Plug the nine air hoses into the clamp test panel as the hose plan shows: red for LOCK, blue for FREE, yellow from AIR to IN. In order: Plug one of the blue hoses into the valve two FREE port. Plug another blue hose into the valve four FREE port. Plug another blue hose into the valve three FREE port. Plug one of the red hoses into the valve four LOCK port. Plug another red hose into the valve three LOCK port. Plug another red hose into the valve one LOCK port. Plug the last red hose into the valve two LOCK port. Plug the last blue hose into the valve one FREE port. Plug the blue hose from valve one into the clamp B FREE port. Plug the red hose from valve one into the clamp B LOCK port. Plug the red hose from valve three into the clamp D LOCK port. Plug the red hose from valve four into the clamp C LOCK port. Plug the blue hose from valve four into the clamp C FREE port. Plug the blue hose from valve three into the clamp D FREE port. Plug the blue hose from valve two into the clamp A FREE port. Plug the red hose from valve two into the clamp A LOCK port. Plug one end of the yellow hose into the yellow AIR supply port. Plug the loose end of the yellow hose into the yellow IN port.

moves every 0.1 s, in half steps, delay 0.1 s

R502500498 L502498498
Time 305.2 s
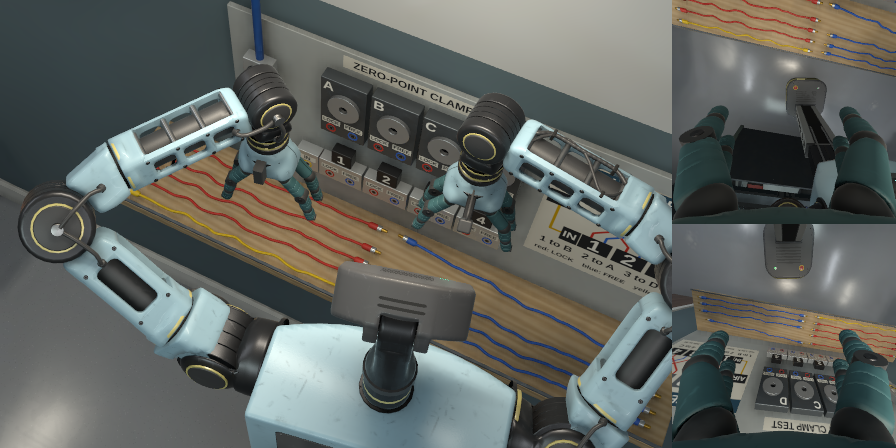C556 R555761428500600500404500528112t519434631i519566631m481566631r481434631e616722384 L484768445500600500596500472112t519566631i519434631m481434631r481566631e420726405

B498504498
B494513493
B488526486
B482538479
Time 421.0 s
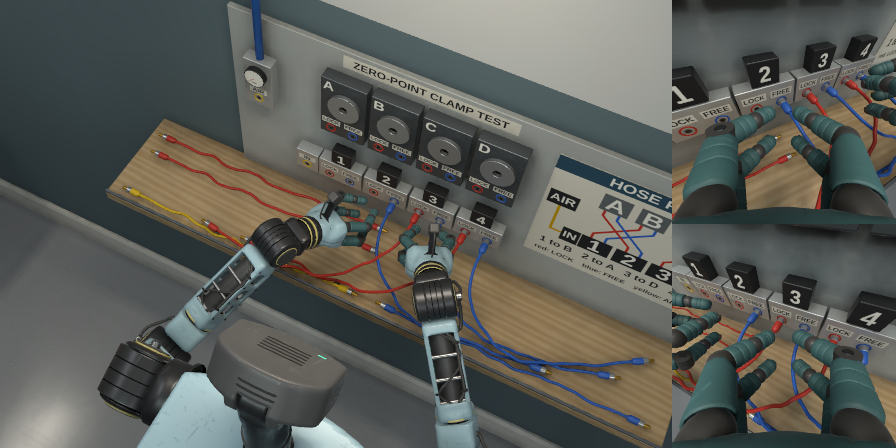C556 R552843469503553585600500496017t519483631i519516631m481517631r481483631e563858362 L523847486573541554559500420017t519516631i519483631m481483631r481516631e429861416

R422498536 L430572544501542502500
R435498530 L425578551500544500500
R461498517 L429576555499542498500
L437570553501540497500
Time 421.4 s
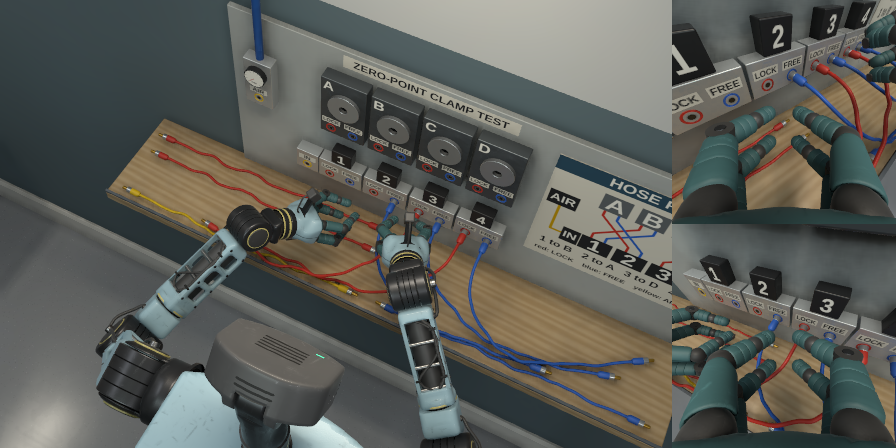C556 R540843475503553585600500496017t519483631i519516631m481517631r481483631e558856367 L513858492583542537541501409017t519516631i519483631m481483631r481516631e417857419

L452554544501532497500
L469536531501524497500
L483518515
L492506506
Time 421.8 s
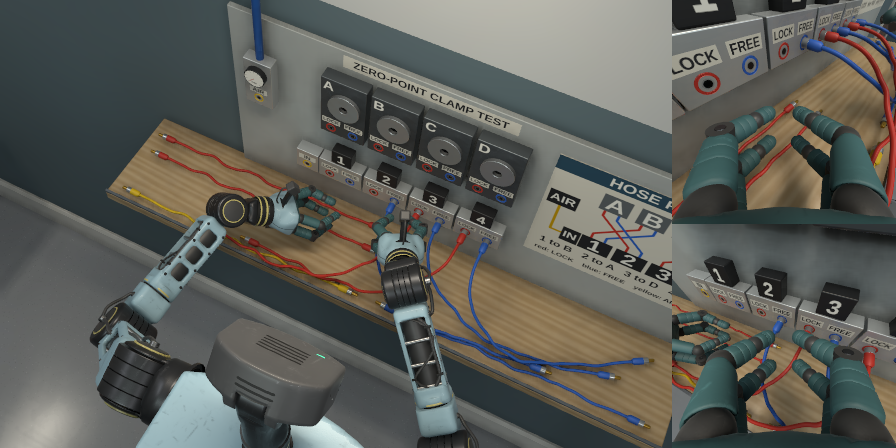C556 R540843476503553585600500496017t519483631i519516631m481517631r481483631e557856368 L506867499589540522524500403017t519516631i519483631m481483631r481516631e414853423

hold
hold
R501498497
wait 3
L503498496
hold
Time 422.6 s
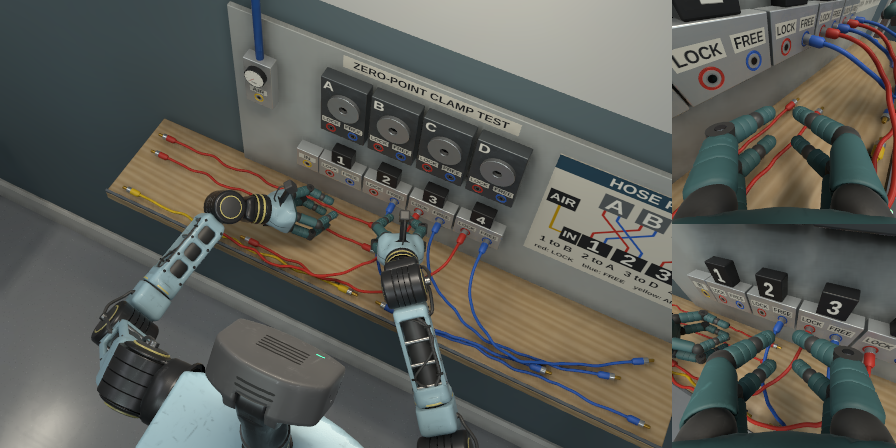C556 R539843476503553585600500496017t519483631i519516631m481517631r481483631e557856368 L505868500589540521523500403017t519516631i519483631m481483631r481516631e415852424

hold
L522508500500498500500
L546520506500496500500
L573532513500494500500
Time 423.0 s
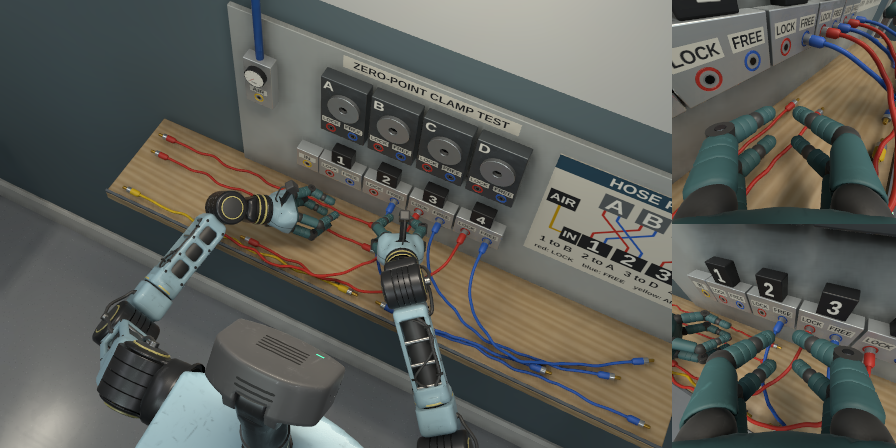C556 R539843476503553585600500496017t519483631i519516631m481517631r481483631e557856368 L507869500589540521523500403017t519516631i519483631m481483631r481516631e416852424

L589538516500494500500
L592532519
L584526516501496502500
L563522511
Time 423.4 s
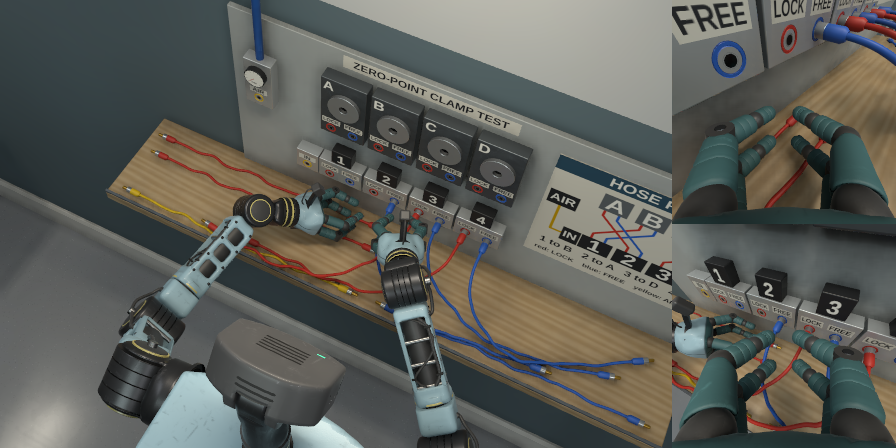C556 R540843476503553585600500496017t519483631i519516631m481517631r481483631e557856368 L520874503589540523525500403017t519516631i519483631m481483631r481516631e427853427

L541524506
L521524501
L506520499
L501512497
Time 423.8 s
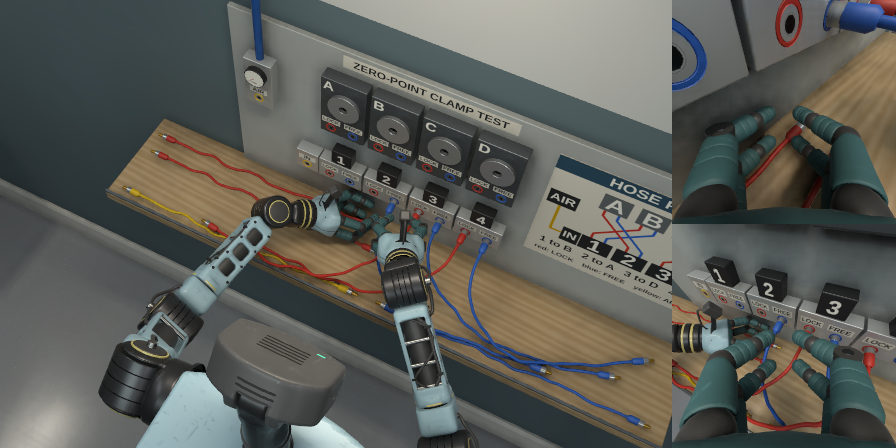C556 R539843476503553585600500496017t519483631i519516631m481517631r481483631e557856368 L527879505588541524526500403017t519516631i519483631m481483631r481516631e435852428

hold
hold
Lt500495500i500505500m500504501r500496501
hold
Lt500495500i500505500m500505500
